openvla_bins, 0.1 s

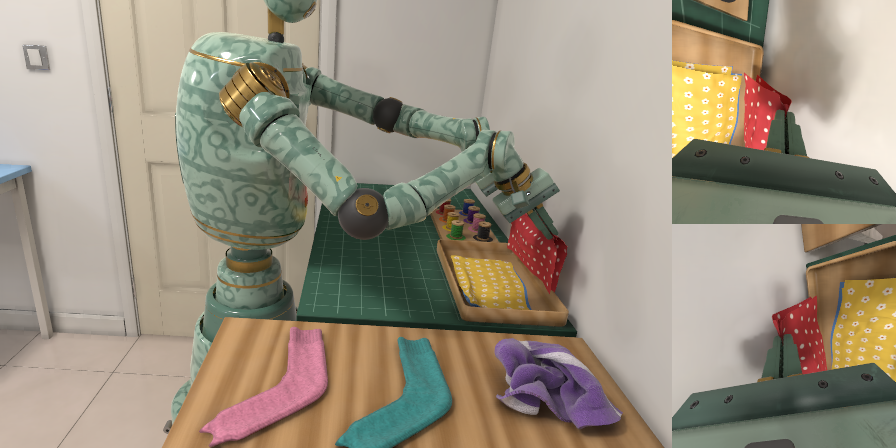R 433 15 980, 62 74 26, -79 57 25, 2. L 442 -47 1156, 61 75 26, 79 -56 -25, 2. Base. Camera 521, 4 -93 -36

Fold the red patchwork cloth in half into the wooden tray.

127 129 129 128 128 128 0 127 129 129 128 128 128 9 128 128 128
